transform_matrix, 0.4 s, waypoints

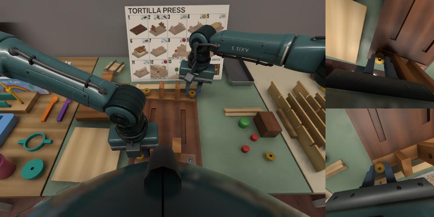R 537 -113 68, 0 0 -100, 22 98 0, 26. L 293 66 70, -1 0 -100, 6 -100 0, 25. Base. Head 0 51. Camera 105 0 502, 63 0 -78, 0 -100 0
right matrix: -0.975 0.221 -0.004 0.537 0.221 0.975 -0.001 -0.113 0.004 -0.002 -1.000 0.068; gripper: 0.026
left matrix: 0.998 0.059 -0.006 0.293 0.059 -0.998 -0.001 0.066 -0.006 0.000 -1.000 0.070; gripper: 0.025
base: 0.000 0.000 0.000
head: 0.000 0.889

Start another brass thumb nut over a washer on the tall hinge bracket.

right matrix: -0.418 0.909 -0.004 0.537 0.909 0.418 -0.003 -0.113 -0.001 -0.005 -1.000 0.068; gripper: 0.000
left matrix: 0.674 -0.739 0.001 0.293 -0.739 -0.674 -0.005 0.066 0.004 0.003 -1.000 0.069; gripper: 0.000
